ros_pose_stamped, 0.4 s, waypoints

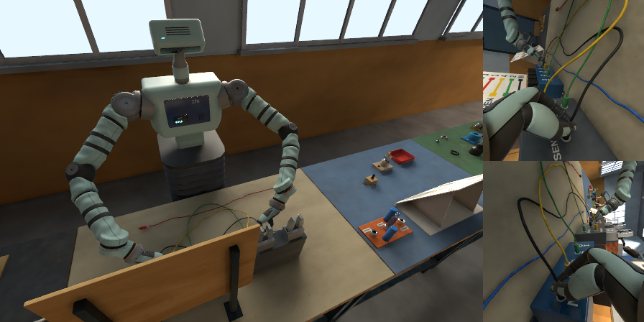R 559 -238 55, 54 3 -84, -2 100 3, 0, tips 15 34 104, 14 48 105, 6 37 55. L 556 180 74, 54 -2 -84, 0 100 -2, 0, tips 16 -32 105, 14 -46 105, 5 -37 60. Base. Camera 958 -119 863, -71 30 -64, 37 93 3
right_pose: {position: {x: 0.5585, y: -0.2375, z: 0.0548}, orientation: {x: -0.004, y: 0.959, z: 0.014, w: 0.283}}
right_gripper: {position: 0.0000}
right_thumb: {thumb_x: 0.0155, thumb_y: 0.0337, thumb_z: 0.1041}
right_index: {index_x: 0.0135, index_y: 0.0477, index_z: 0.1046}
right_middle: {middle_x: 0.0055, middle_y: 0.0373, middle_z: 0.0545}
left_pose: {position: {x: 0.5559, y: 0.1805, z: 0.0743}, orientation: {x: -0.004, y: 0.959, z: -0.011, w: 0.282}}
left_gripper: {position: 0.0000}
left_thumb: {thumb_x: 0.0157, thumb_y: -0.0316, thumb_z: 0.1046}
left_index: {index_x: 0.0136, index_y: -0.0462, index_z: 0.1049}
left_middle: {middle_x: 0.0054, middle_y: -0.0369, middle_z: 0.0599}
base: {forward: 0.0000, left: 0.0000, turn_left: 0.000}

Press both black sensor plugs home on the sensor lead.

right_pose: {position: {x: 0.5573, y: -0.2377, z: 0.0527}, orientation: {x: 0.000, y: 0.959, z: 0.014, w: 0.284}}
right_gripper: {position: 0.0120}
right_thumb: {thumb_x: 0.0125, thumb_y: 0.0204, thumb_z: 0.1045}
right_index: {index_x: 0.0125, index_y: 0.0578, index_z: 0.1049}
right_middle: {middle_x: 0.0056, middle_y: 0.0366, middle_z: 0.0601}
left_pose: {position: {x: 0.5538, y: 0.1814, z: 0.0721}, orientation: {x: -0.006, y: 0.959, z: -0.011, w: 0.283}}
left_gripper: {position: 0.0118}
left_thumb: {thumb_x: 0.0122, thumb_y: -0.0207, thumb_z: 0.1043}
left_index: {index_x: 0.0126, index_y: -0.0581, index_z: 0.1049}
left_middle: {middle_x: 0.0055, middle_y: -0.0364, middle_z: 0.0615}
base: {forward: 0.0005, left: 0.0000, turn_left: 0.000}
